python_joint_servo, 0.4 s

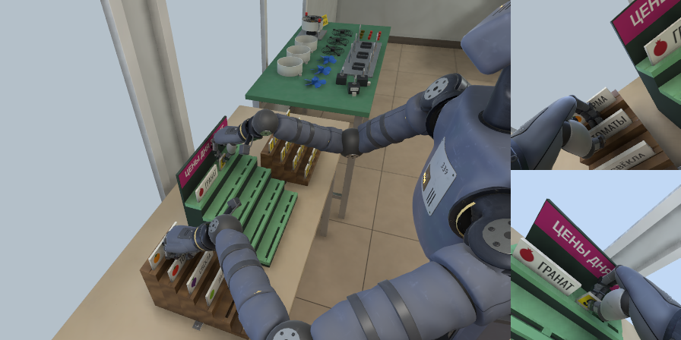R joints 37 24 -26 96 6 -78 31, 665 -238 1042, 24 -13 -96, 96 -11 25, 1, tips 15 39 125, 23 55 126, 7 55 126, -10 43 56, -22 42 51. L joints 69 30 -87 86 26 -53 69, 677 95 982, 24 -4 -97, -96 13 -24, 18, tips 15 -30 124, 24 -63 125, 6 -64 126, -10 -40 66, -22 -39 60. Torso joints 803. Base. Camera 333 587 1729, 20 -74 -64, -97 -23 -4
right.servo_j([0.650, 0.412, -0.462, 1.682, 0.101, -1.360, 0.533])
right.gripper.move(0.001)
right.move_thumb(0.015, 0.039, 0.125)
right.move_index(0.023, 0.055, 0.126)
right.move_middle(0.007, 0.055, 0.126)
right.move_ring(-0.010, 0.043, 0.056)
right.move_little(-0.022, 0.042, 0.051)
left.servo_j([1.208, 0.528, -1.519, 1.496, 0.447, -0.919, 1.197])
left.gripper.move(0.018)
left.move_thumb(0.015, -0.030, 0.124)
left.move_index(0.024, -0.063, 0.125)
left.move_middle(0.006, -0.064, 0.126)
left.move_ring(-0.010, -0.040, 0.066)
left.move_little(-0.022, -0.039, 0.060)
torso.move(0.803)
base.move(0.000, 0.000, 0.000)

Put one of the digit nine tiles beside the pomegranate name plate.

right.servo_j([0.643, 0.410, -0.464, 1.666, 0.089, -1.331, 0.538])
right.gripper.move(0.000)
right.move_thumb(0.017, 0.055, 0.118)
right.move_index(0.022, 0.047, 0.123)
right.move_middle(0.006, 0.047, 0.122)
left.servo_j([1.208, 0.526, -1.519, 1.493, 0.448, -0.918, 1.196])
left.move_ring(-0.010, -0.040, 0.065)
left.move_little(-0.021, -0.039, 0.060)
